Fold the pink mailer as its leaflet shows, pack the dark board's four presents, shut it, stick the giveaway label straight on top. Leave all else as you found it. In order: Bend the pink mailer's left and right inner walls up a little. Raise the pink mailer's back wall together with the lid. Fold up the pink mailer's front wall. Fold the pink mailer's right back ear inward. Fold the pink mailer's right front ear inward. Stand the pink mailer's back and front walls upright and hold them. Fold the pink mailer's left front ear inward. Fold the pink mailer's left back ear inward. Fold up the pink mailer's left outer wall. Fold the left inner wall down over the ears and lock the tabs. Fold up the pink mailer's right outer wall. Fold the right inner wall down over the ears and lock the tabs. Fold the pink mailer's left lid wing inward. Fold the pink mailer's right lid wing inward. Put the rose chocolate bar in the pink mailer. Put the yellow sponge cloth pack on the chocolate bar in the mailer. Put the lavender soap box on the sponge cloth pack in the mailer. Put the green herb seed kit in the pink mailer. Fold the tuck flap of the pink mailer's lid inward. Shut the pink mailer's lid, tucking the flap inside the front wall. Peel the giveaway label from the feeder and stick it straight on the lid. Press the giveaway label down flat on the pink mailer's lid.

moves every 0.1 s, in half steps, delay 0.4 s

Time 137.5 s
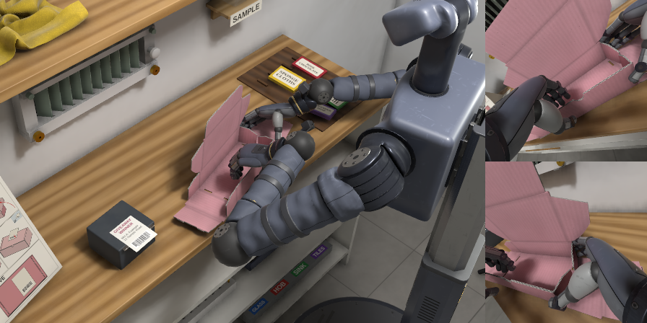C545 R527842615461561431413499549096t515489622i521614619m505612624r488607621l472604602e647811648 L523837579484598509586518452033t515475625i522425626m504431625r488430621l472428610e511804494

L456472551521500539500e491486527
L448472549521500539500e488482522
L443472546522500537500e488482518
L437480541518500534500e490484512
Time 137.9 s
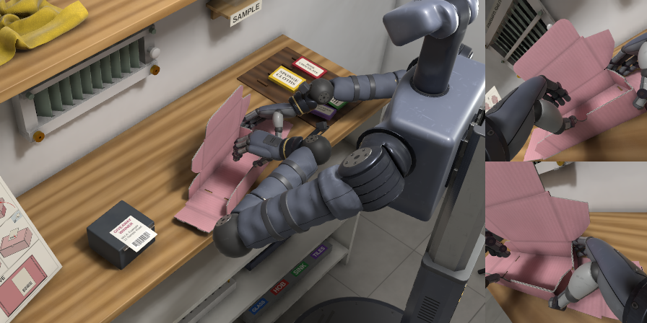C545 R528842615461561431413499549096t515489622i522614618m505612624r488607621l472604602e647811648 L520827587456586525575551458030t515476625i521430625m504431625r488430621l472428610e511804501

L438488535515500527500e492486509
L459496521509500516500
Rt493510501m499481502 L489498506503500505500i500496501
L529502485497500495500i500495501
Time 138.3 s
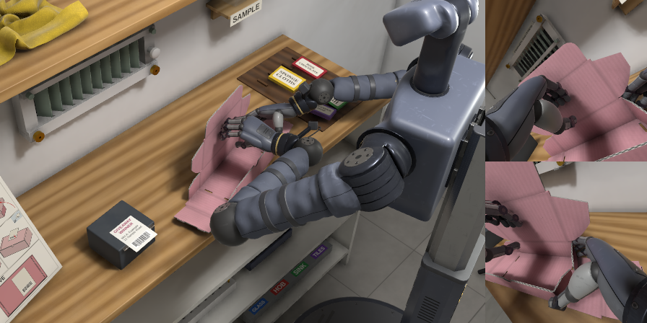C545 R528842615461561431413499549096t515489622i522614618m505612624r488607621l472604602e647811648 L510821597436569535560573467030t515476625i521431625m504431625r488430621l472428610e509801505

L557504468494500489500i500494501e508514491
Rt491510502i502498502m500482503 L560508460491500484500i500495501e508514489
L547508458489500482500e505510483
Rt496510502i501499501 L527508452486500475500i500501500e498504469
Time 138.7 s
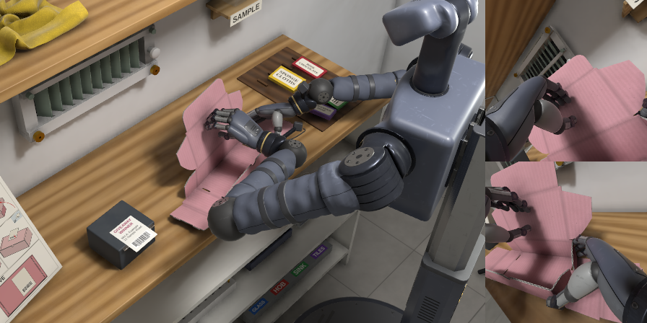C545 R527842615461561431413500549096t518489622i522617617m504612624r488607621l472604602e647811648 L502819602428557540550582472028t515476625i521434625m504431625r488430621l472428610e509800506

Rt498513502i500497501m499482502r500498500l500499501 L511506443484500468500e490494453
Rt499515503r500497500 L497500438487504463500i500502499e484482432
Ri500497501m498481502 L487494437493508462500e482470411
L478490435499510461500i500501500e483458393
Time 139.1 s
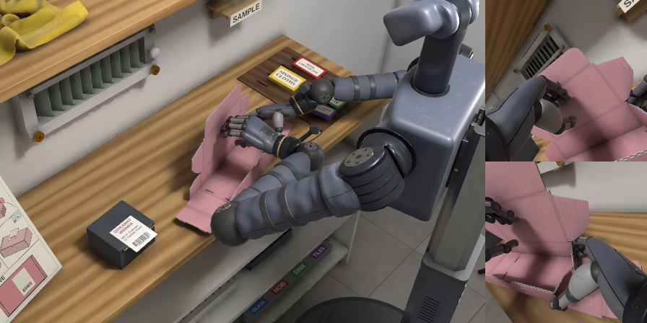C545 R528842615461561431413499549096t513488621i523615619m505611624r488607621l472604602e647811648 L513820594434566537557575468031t515476625i521428626m504431625r488430621l472428610e510802504

L471486436503512460500e489444382
L471484436505512460500e497432375
Rt500514502i500498501 L471488436505512460500e509424376
L476506441507510463500
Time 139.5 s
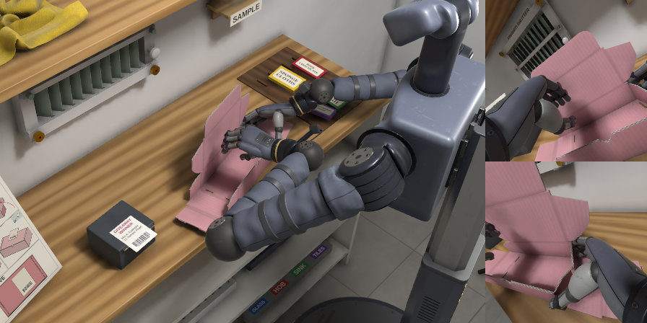C545 R528842615461561431413500549096t513488622i522613619m505611624r488604621l472604602e647811648 L513821582454583532573555460030t515476625i521430625m504431625r488430621l472428610e507799490

L479526447511506465500
L479536451512504466500
L479538451512506468500
L479538449512506468500
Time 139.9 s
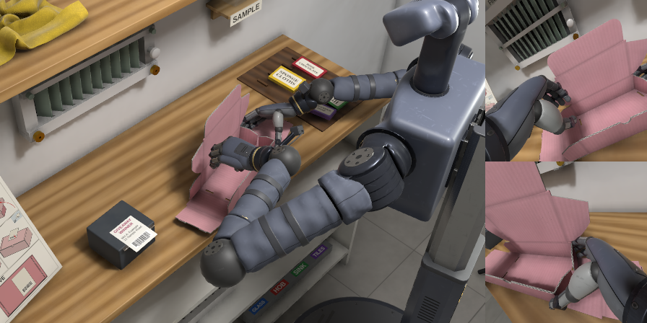C545 R528842615461561431413499549096t513488622i522613619m505611624r488604621l472604603e647811648 L509819568483591537582534454030t515476625i521431625m504431625r488430621l472428610e506785464

L483536452512504470500
Rt500514503 L489520472508502479500
L496506491
hold
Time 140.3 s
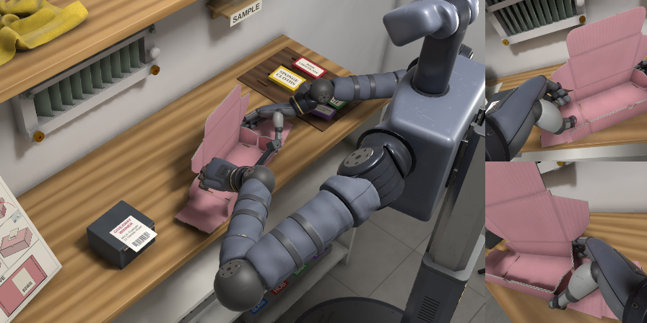C545 R528842615461561431413499549096t514488622i522614619m505611624r488604621l472603603e647811648 L505825557508589544587516453030t515476625i521431625m504431625r488430621l472428610e514775444

hold
L507534497
L512564492
L513568494
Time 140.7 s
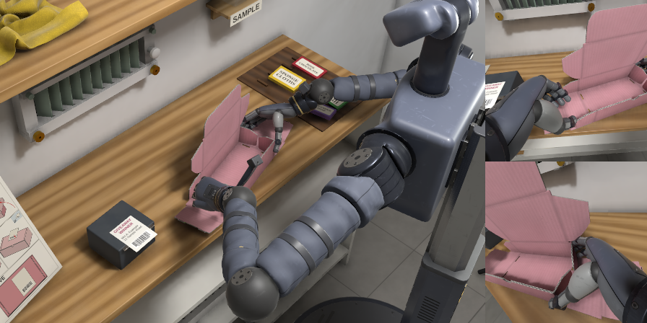C545 R528842615461561431413499549096t514488622i522613619m505611624r488604621l472603603e647811648 L503830551522584549587505452030t515476625i521431625m504431625r488430621l472428610e518770438

L512550502
L513532519e490524519
L512522533498500502500
L495512538
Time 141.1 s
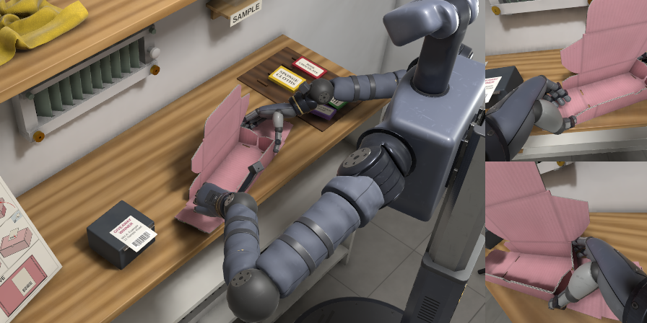C545 R528842615461561431413499549096t514487622i522613619m505611624r488604621l472603603e647811648 L504836550522585549587505451030t515476625i521431625m504431625r488430621l472428610e519772438

L477506536
L469502535
Rt500509501i499499500m499487502 L475502534
Rt499505500i499500500m499488502 L485502538
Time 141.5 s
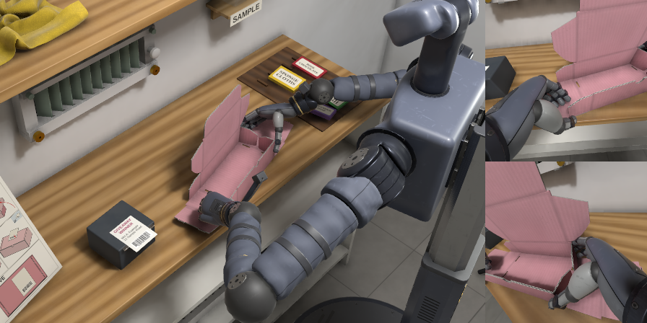C545 R528842615461561431413499549096t514487622i522613619m505611624r488604621l472603603e647811648 L507844553522585548587506451030t515476625i521431625m504431625r488430621l472428610e517779442

Rt499502500m499489502 L496502542
Rt498498499i500500501m499490502 L508502544t502498499
Rt498504501i501498502m499485503 L519500542r499499500
Rt499513502i501495502m499484502 L530500538t503497499
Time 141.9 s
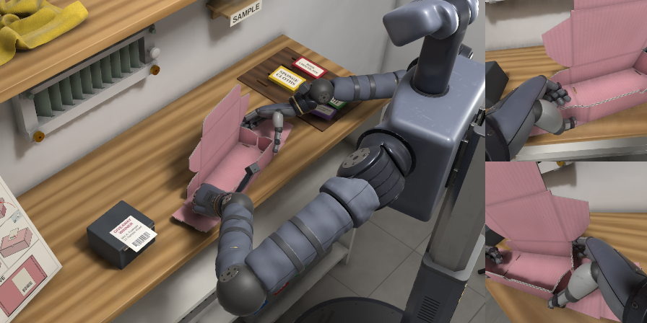C545 R528842615461561431413499549096t516488623i522614619m505611624r488604621l472603603e647811648 L502845561521585548587505451032t514477625i521431625m504431625r488430621l472428610e514782449

Rt499516503 L537500531t504497500
Ri500495502m499484502l500499501 L532500516t504499501
Rt500515503m499482502 L523500506t504501501
Rt502515503 Lt504502501
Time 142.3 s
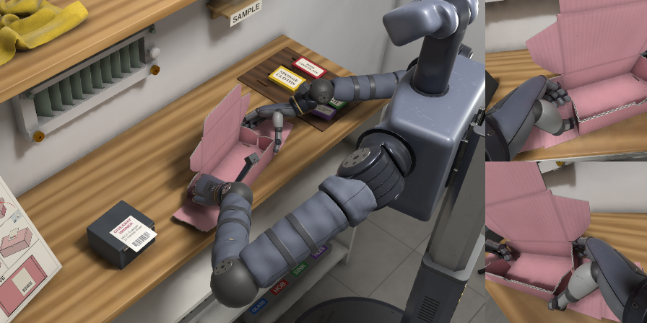C545 R527842615461562432413499549096t514486621i521615619m504610624r488604621l472603603e647811648 L504845570521585548587505451030t513476624i521431625m504431625r488430621l472428610e511788457

Rt504516503i500497501 L504500501t504503501e498496502
L486500487e498484487
L465500469t503503500e501474472
L453498446t502503500e506462454
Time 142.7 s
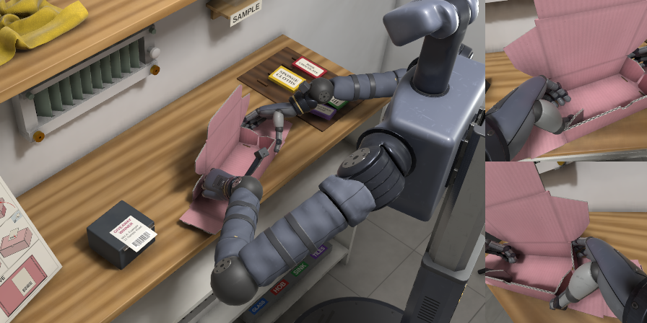C545 R528842615462561431412500548096t512487622i521613620m505611624r488604621l473603603e647811649 L508845573521585548587506451027t514473624i521431625m504431625r487430621l472428610e511790459

L449494436500498498500t500503500e510452449
L439486444495500493500t498501500
L428482458492500486500t497499500
Rt498508501i501498501m498485502 L433484479492500486500
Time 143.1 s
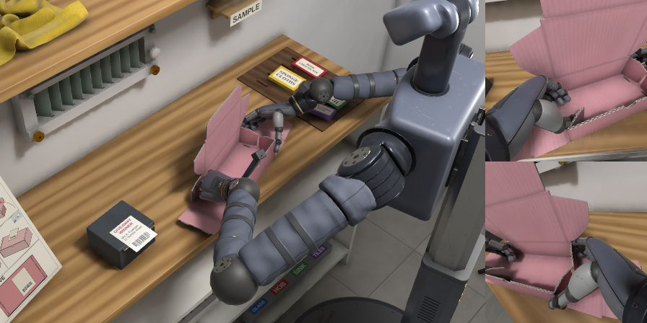C545 R528842614462561431412500547096t515488622i522613619m505611624r488604621l473602604e647811649 L505845570522585548587506451029t517474625i521431625m504431625r487430621l472428610e511787457

Rt498504500i501499501m498487502 L448490494496500491500
Rt497501500m499488502 L463496511
Rt497499499m499489502 L474504522
Rt498505501m499485502 L492508533
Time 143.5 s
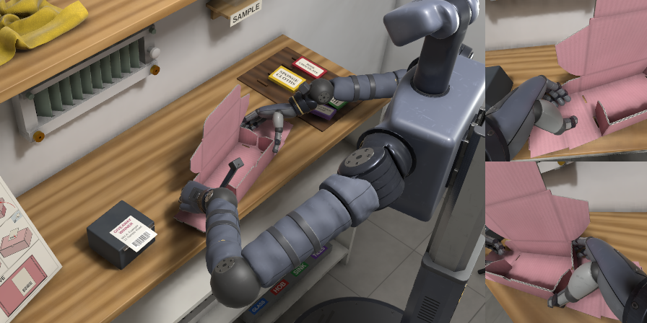C545 R528842614462561431412499548096t517489623i521614619m505612624r488604621l473602604e647811648 L491842558527585545587498451030t516476625i521431625m504431625r487430621l472428610e510774450

Rt499515503i500496502m499485502 L511512537
Rt499517504i500495502m499485503 L530512522
Rt499517503m499484502 L542510502501500504500
Ri500496501 L544508492503500507500
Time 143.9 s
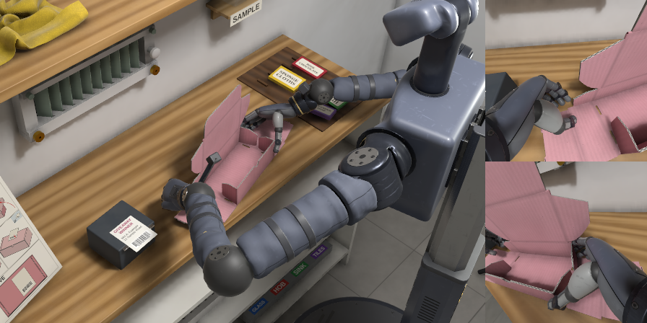C545 R527842614461561431413499549096t515486621i522614619m505610624r488604621l473602604e647811648 L483842561529585544587495451030t515475625i521431625m504431625r487430621l472428610e507774454

Ri500497501 L543510496505500507500
Ri500497501m498483502 L541510508504500509500
L539508518506500509500
L537508529506500509500e506532513
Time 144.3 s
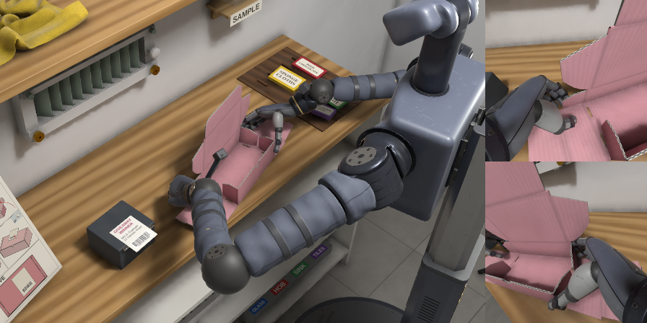C545 R528842615461561431413499549096t515487622i522613620m505610624r488604621l473602604e647811648 L489844565528585544587496451030t515475625i521431626m504431625r487430621l472428610e507777455

L531506540506500509500i501501500r501501501
L521506549505502507500
Rt501515503i501497502m499481503 L516506554505504505500
L504506542
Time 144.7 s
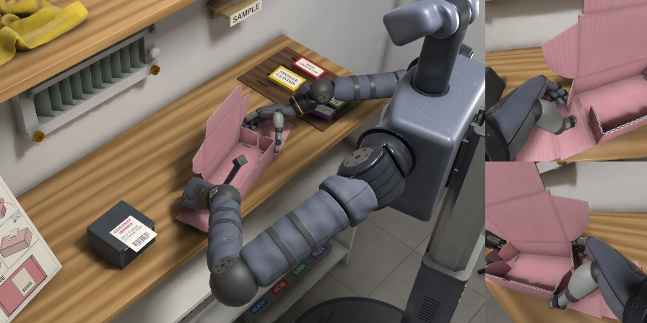C545 R528842614462562431413500548096t514488622i522613619m505611624r488604621l473602604e647811648 L497845565522585547587504452030t515475625i520430625m504431625r487430621l472428610e511783453

Rt500509502i501497502m499485503 L496504524i501499500
Rt499505500i501497501m500487502 L496504511r499499500
Rt498502500i501497501m500488502 L503500507t501501500i501498500
Rt497500499m500489502 L516482499499502496500m501498501r499498500
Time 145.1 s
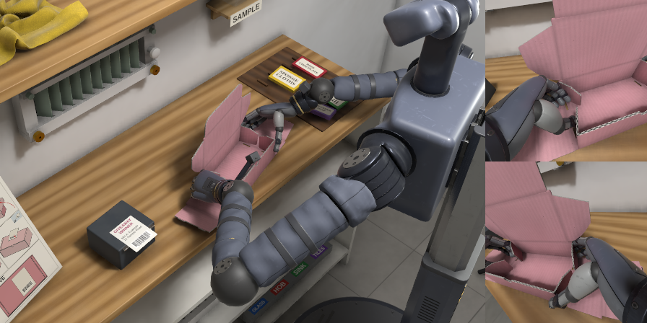C545 R528842615461562431413500549096t514489622i521615619m504612624r488604621l473602604e647811648 L501846574516585551587512452029t515475624i521432625m504431625r488431622l472428610e511790459

Rt497502500m500487502 L528460493497502493500i500498500
Rt497510502i501497501m500486502 L527444489i500498500m501498501
Rt498517503i501495502m499484502 L521440486r500501500
L515438485i500498500r500501500e491462484
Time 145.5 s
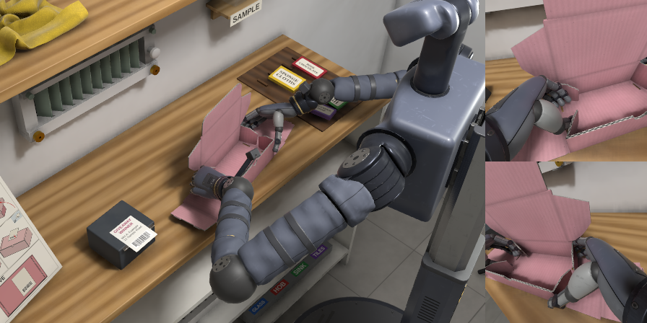C545 R527842615460562432413499550096t516487622i520615619m504611624r488604621l473602604e647812648 L501846576516585551587512452028t515475624i522432625m503432625r487430622l472428610e510790460

L511440486i499499500
Rm499483503 L505462493i499500500m500501499
L502488498
Li500501500
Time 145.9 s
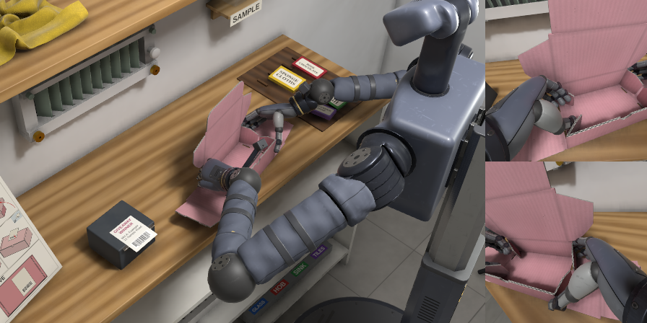C545 R528842615461561431413500549096t514487622i521613619m505610624r488604621l473602604e647811648 L506836574518585550587510452030t515475624i522431625m504430626r487429622l472428610e510786458

hold
Rt499515503i501498501m499482502
hold
L494500477500498500500t500506500i500494500m499494500r500494500l500494500
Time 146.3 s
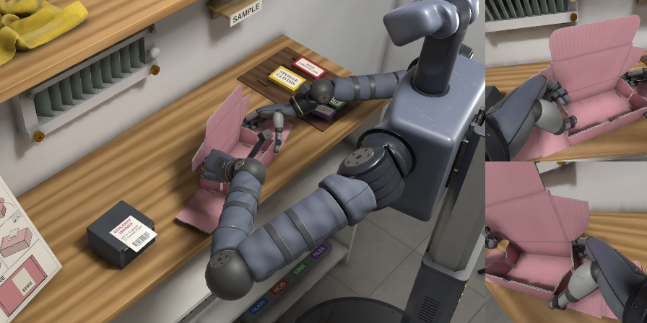C545 R528842614461561431413500549096t514488622i521613619m505611624r488604621l473602604e647811648 L507827572518585550587510451031t515476624i521430625m505431625r487430622l472428610e508781456

L483498436502496502500
L475496414503502507500
L474500422502514511500
L473504446501526516500
Rt500516503m498481503 L477506469500536520500
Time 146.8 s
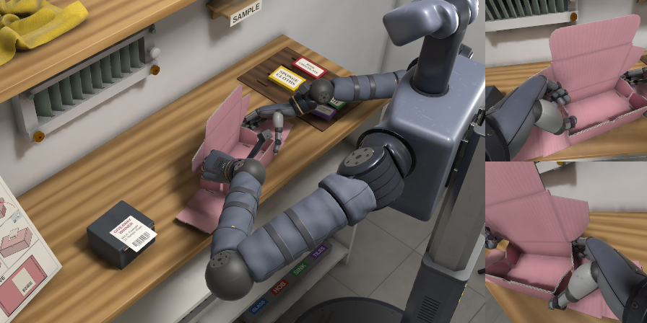C545 R528842615461561431413500549096t514487622i522613619m505611624r488604621l473602604e647811648 L506827569518585550587510452036t515479624i521428625m504428625r487427622l472425610e511779450

L481506482500544524500
L483506485501546525500
L482506487502540523500
L486504489501528516500
